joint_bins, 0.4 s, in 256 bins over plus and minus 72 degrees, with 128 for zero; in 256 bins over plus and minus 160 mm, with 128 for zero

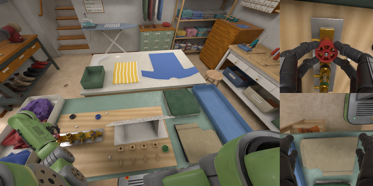R joints 85 -50 86 73 125 141 -50, 106 -496 186, 0 0 -100, 0 100 0, 126, tips 18 -74 147, 18 74 147, -18 74 147, -18 -74 147. L joints 49 12 33 59 133 129 -91, 399 561 114, 0 0 -100, 100 7 0, 27, tips 19 21 146, 18 -22 146, -18 -22 146, -18 22 146. Torso joints 827. Base. Camera 109 -7 850, 64 -7 -76, -10 -99 0

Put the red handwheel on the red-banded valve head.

128 128 128 128 128 128 128 255 128 128 128 128 128 128 128 128 128 128 128 128 128 128 128 128 128 128 128 55 129 133 129 127 119 130 127 120 130 127 138 130 128 128 128 128
